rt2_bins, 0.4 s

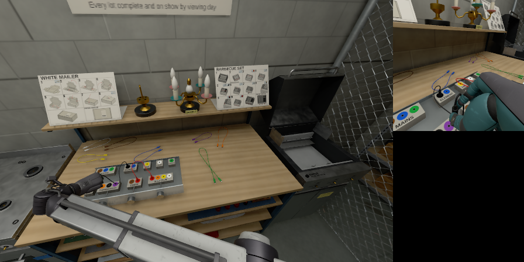R 571 558 172, 56 15 -81, 42 -90 12, 0, tips 15 41 122, 16 62 122, 7 32 71, -8 28 64, -17 31 56. Base. Camera 37 153 825, 77 -18 -61, -23 -97 0

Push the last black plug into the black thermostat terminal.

0 142 126 84 147 137 104 255 128 128 128 128 128 128 128 128 128 128 128 128 128 128 128 128 128 128
